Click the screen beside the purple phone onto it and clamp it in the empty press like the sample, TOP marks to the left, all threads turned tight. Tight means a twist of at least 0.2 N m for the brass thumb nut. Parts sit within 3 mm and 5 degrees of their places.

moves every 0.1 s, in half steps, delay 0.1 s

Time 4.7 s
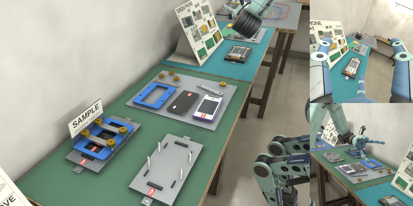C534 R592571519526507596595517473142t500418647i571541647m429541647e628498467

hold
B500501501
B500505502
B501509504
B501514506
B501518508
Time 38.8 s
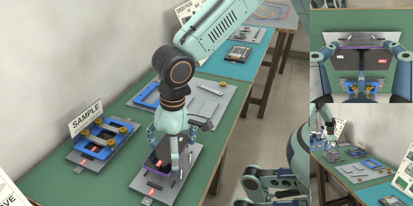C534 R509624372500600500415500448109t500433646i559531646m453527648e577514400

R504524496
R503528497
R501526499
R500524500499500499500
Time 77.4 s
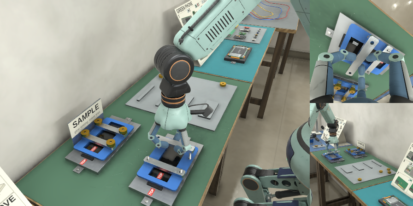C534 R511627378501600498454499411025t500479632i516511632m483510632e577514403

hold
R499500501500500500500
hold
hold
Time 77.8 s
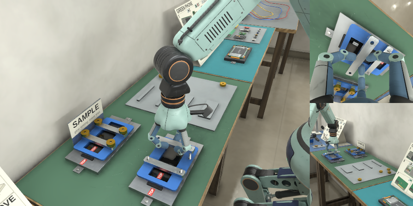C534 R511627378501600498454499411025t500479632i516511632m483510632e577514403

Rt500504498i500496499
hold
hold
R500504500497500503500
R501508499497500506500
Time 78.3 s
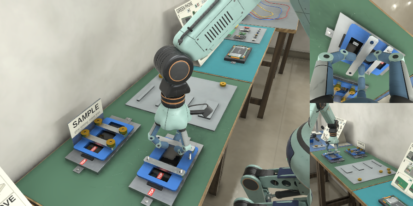C534 R510627378501600497454498411025t500478632i517510632m483510632e577514403

R501510499497500506500
R500510500
R500510500
R500508500
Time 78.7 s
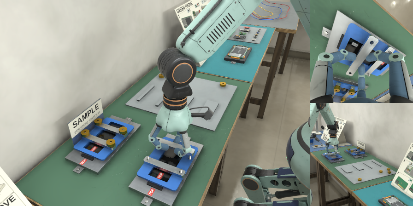C534 R511630378498600495454495411025t500478632i517510632m483510632e577514404

R500506500
R500502500
hold
hold
R500508500
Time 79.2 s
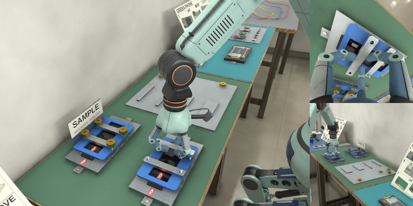C534 R511631378498600495454495411025t500478632i517510632m483510632e577514403

R500516500
R500518500
R500516500
hold
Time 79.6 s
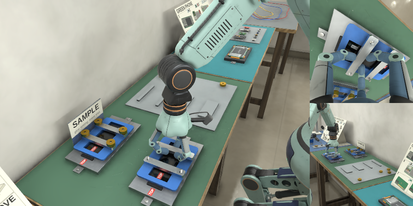C534 R511634378498600495454495411025t500478632i517510632m483510632e575516403

hold
R500500500
hold
Rt500503498i500497499m500497499
Rt500501500i500499500m500499500
R500498500t500499500i501501500m499501500
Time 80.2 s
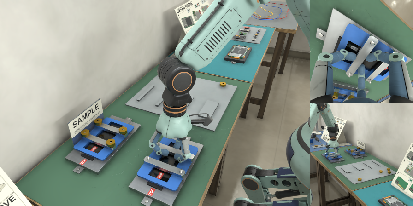C534 R511635378498600495454495411025t500478632i517510632m483510632e575516403

R500496500t500497500i503502500m497502500
R500494500t500495500i505503500m495503500
R500486500t500493499i507503500m493503500
R500474500t500496500
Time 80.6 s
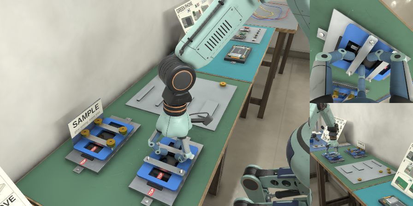C534 R511633378498600495454495411036t500472632i521513632m478513632e576515403

R501462507
R501456516i502501501m499501501
R502464523
R502472523
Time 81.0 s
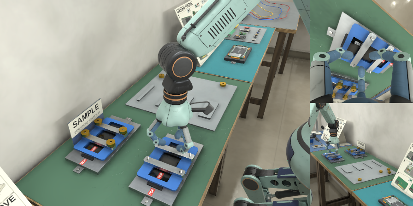C534 R511625381498600495454495411042t500470632i525515633m475515633e580512405

R502482520
R502488514
R501494507
hold
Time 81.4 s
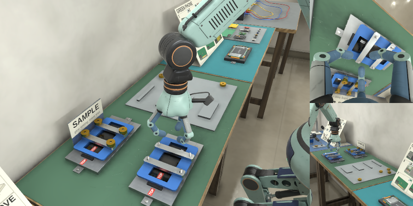C534 R511622384498600495454495411042t500471632i525515633m475515633e582511407

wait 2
Rt500498502i502501502m498501502
Rt500488510i512506510m488506510
Rt500470515i528516515m472516515
Rt500459511i537521511m463521511
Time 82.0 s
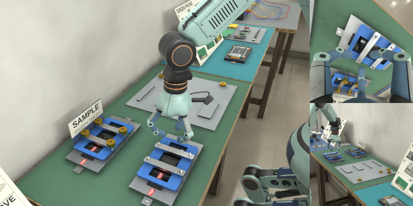C534 R511622384498600495454495411050t500467637i529517637m472517637e582511407

Rt500466504i532519503m468519503
Rt500478499i520511499m480511499
Rt500489498i509505498m491505498
Rt500495499
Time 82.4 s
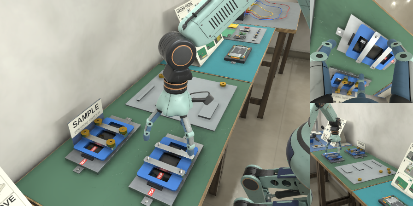C534 R511622384498600495454495411140t500423648i568539647m432539647e582511407

hold
R502500509500500503500t500512500i490494500m510494500
R503498524501500507500t500513500i489494500m511494500
R505492544502500511500t500511500i490495500m510495500
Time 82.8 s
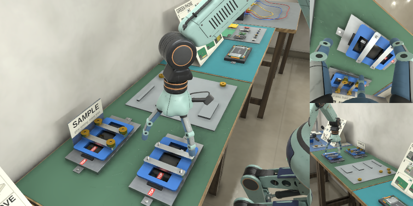C534 R511622385497600495454495411141t500422647i568539647m432539647e582510407

R507490561503498516500t500507500i491495500m509495500
R510490577505498520500t500505500i490494500m510494500
R511488593507500523500t500505500i491494500m509494500
R512486600509500524500t500505500i491494500m509494500
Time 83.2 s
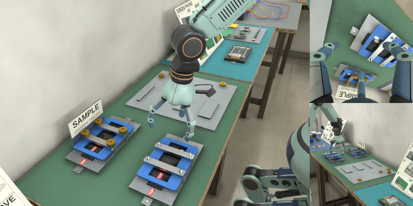C534 R512620398486599497456491411111t500435647i554531647m446531647e590506412

R512488603510500523500t500507500i490495500m510494500
R512490603509500516500t500508500i490495500m510495500
R511492601508500509500t500509500i490494500m510494500
R511494604510500505500t500509500i490494500m510494500
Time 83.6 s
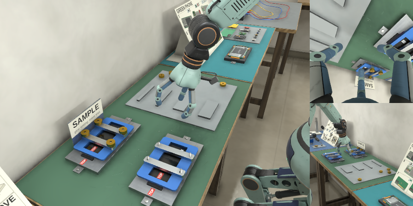C534 R514617420470595503458490410088t500443647i543525647m457524647e600502417

R509494605510502502500t500508500i490494500m511494500
R509496605510502499500t500510500i489494500m511494500
R509496602509502498500t500512500i489494500m511494500
R509498602507500496500t500512500i495497500m505497500
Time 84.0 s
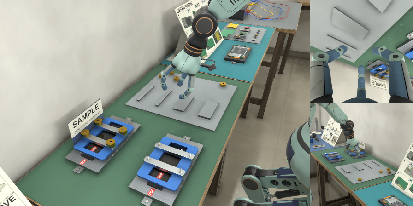C534 R516616443468594509457494410062t500454647i531518647m470517647e601502420

R509502602506500495500t500513499i495497499m505497499
R508512604503500489500t500510499i498499499m502499499
R506520602498498483500t500503499i493496498m507496498
R506528599494496478500t500504500i498499500m502499500
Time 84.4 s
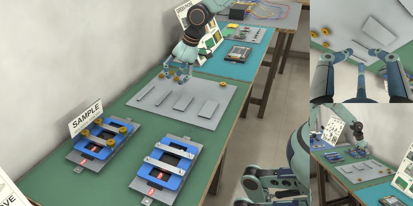C534 R518617465473595512457499409040t500470647i524514646m477513646e597505426

R508534598491494476500t500503499i496498499m504498499
R507534591490494477500t500509497i492495496m508495496
R505530580492494480500t500501500i499499500m501499500
R504526567494496484500t500504499i495497498m505497498
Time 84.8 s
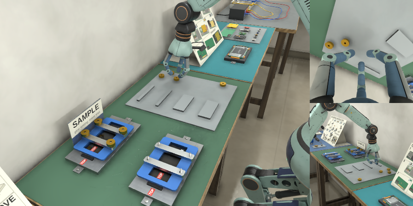C534 R520624489491600504462500408025t500477645i517510644m484509644e584518442

R503522554495496486500t500498501i502502502m497502502
R503520536496498490500t500499501i505503502m495503502
R501520516t500498502
R501516504
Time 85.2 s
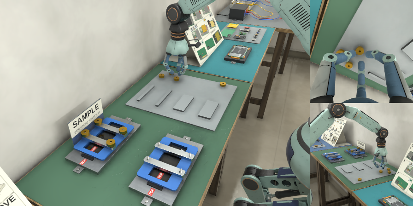C534 R521629498500600500464500407028t500476645i518511645m482510645e580525449

hold
R500502500
hold
hold
hold
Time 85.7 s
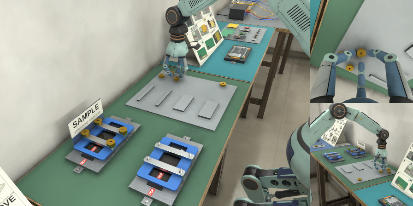C534 R521631499500600500464500407034t500475647i521512646m479512646e579526449

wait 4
R500512500
R501524501
R500526500
R500520500
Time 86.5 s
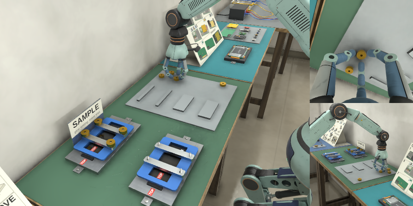C534 R521634499500600500464500407034t500475647i521512646m479512646e578527450

R500510500
hold
R500500500
hold
Rt500506499i496497500m505498500
Ri492495500m508495500
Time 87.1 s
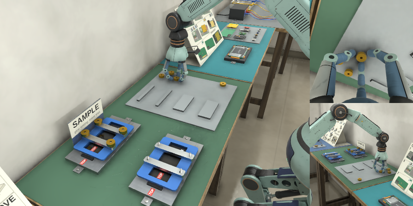C534 R521636499500600500464500407034t500475647i521512646m479512646e578528450

Rt500505500i496498500m504498500
Rt500504500i496498500
Rt500504498i495497497m505497497
Rt500508496i488493494m512493494
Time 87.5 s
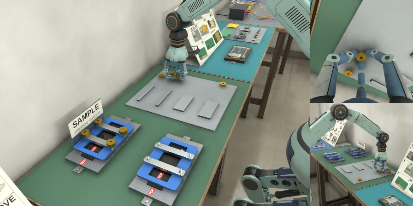C534 R521636499500600500464500407024t500481647i517510647m483510647e578528450

Rm512492494
R500494500
R500486500i489495495m510494495
R500478500
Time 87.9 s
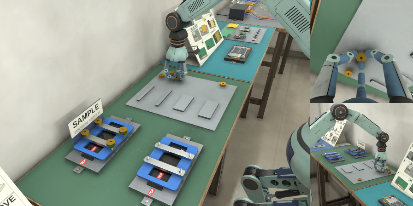C534 R521636499500600500464500407022t500481646i517509646m484509646e578528450

R500474500
R500476500
R500484500
R500492500
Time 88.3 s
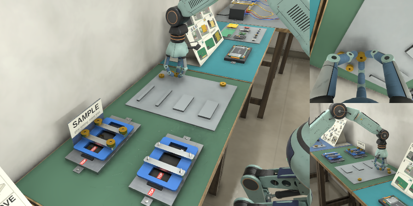C534 R521631499500600500464500407022t500481646i516509646m484509646e579526449

hold
hold
R499496484501494501500
R500490467504486507500
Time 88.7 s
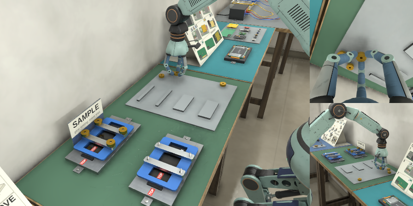C534 R521630499500600500464500407022t500481646i516509646m484509646e579525449

R500486446505476512500
R498482429508470515500
R497480413512464516500
R496476401513458518500
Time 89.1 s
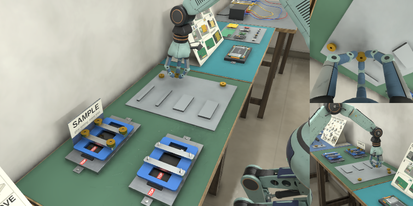C534 R521627488492600504479502402022t500481646i516509646m484509646e584517441

R498476397516456518500t500508496i488494494m511493494
R498478399518456516500t500510495i487493493m512492493
R496480398515456513500t500511495i485492492m514491492
R495484396514454509500m515491492
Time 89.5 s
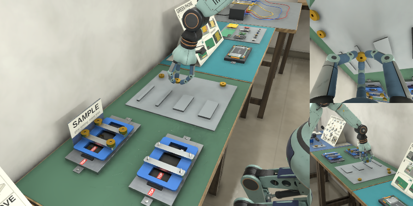C534 R520622466477597511511514402021t500481646i516509646m484509646e594506428

R495490396511452503500
R495496396509450498500
R495498399507450496500
R495500396507448496500
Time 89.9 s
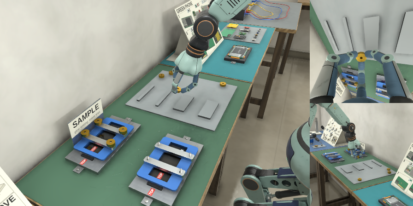C534 R519619444469595510544524413021t500481646i516509646m484509646e601502420

R495500396507448496500
R494500398506450497500
R494500398507448499500
R494500395509448498500
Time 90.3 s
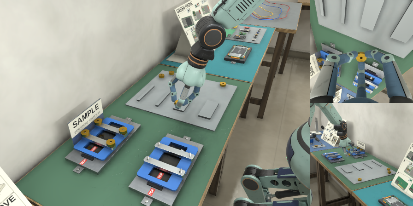C534 R518619421469595504574527438021t500481646i516509646m484509646e601501417

R494502395507450493500
R492502396508450490500
R492502396508452485500
R492502396509454481500
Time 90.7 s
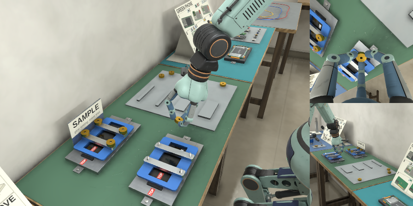C534 R516619398472596500592527473021t500481646i516509646m484509646e598502412

R492502396510452478500
R492504402507454478500
R492504410505458479500i484493492m514490492
R494502422502464482500
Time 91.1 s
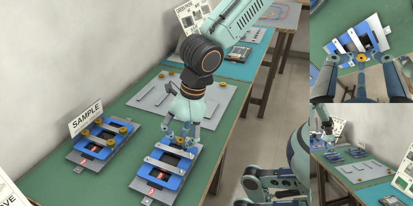C534 R516620375488599500599512509021t500481646i516509646m484509646e588507404

R495502435501470486500
R497506452499478490500
R497510473499488493500
R499514490
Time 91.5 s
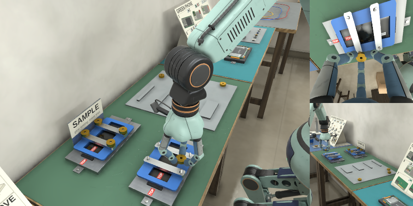C534 R515621361499600501595501532021t500481646i516509646m484509646e580512396

R500512497
R500504500
hold
hold
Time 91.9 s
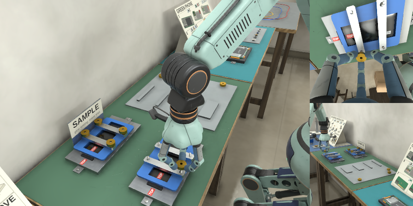C534 R515623359500600500594500533021t500481646i516509646m484509646e579514395

R500500500500498500500
Rt500511495i485491492m515492492
hold
hold
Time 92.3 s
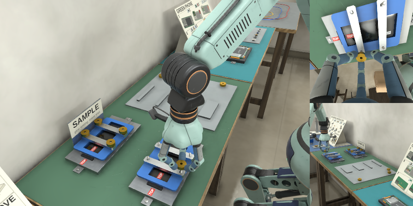C534 R515623359500600500594500534021t500481646i516509646m484509646e579514395

hold
R501508501500502500500
R501518501
R500518500
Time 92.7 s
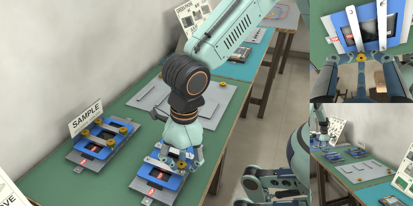C534 R515625359500600500594500533021t500481646i516509646m484509646e578514395

R500514500
R500510500
R500510500t500509496i487494493m511492494
Rt500507497i489495495m509493496
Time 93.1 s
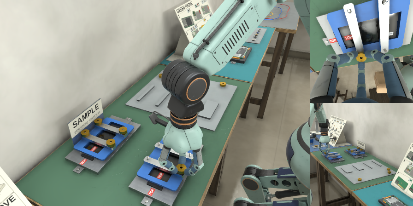C534 R515627360500600500594500533021t500481646i516509646m484509646e577515395

Rt500508496i488495494m510493495
Rt500510496i487494493m511492494
Rt500511495i485493492m513491493
R500504500500502500500i484492492m514490492
R500504500500512500500
R500504500500528500500
R500504500500564500500
